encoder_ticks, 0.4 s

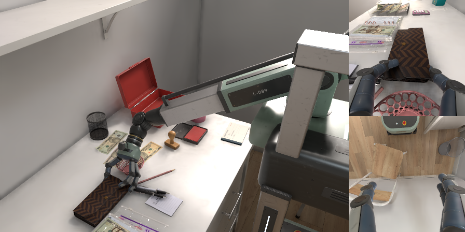R joints -22 102 217 0 -102 -68, 630 60 320, 0 0 -100, 0 100 0, 126, tips 0 -75 146, 12 74 147, -12 74 147. L joints 107 63 205 -63 -67 -168, -314 687 22, -83 -8 -55, -4 100 -8, 70, tips 0 47 145, 12 -25 144, -12 -55 146. Torso joints 676. Camera -872 141 815, 72 40 -56, 49 -87 0
1802,3205,217,2048,891,1270,126,0,-75,146,12,74,147,-12,74,147,3261,2770,205,1329,1286,138,70,0,47,145,12,-25,144,-12,-55,146,676

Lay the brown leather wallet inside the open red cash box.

1802,3205,217,2048,891,1269,126,0,-75,146,12,74,147,-12,74,147,3249,2816,197,1347,1258,100,57,0,36,145,12,-27,146,-12,-28,145,676
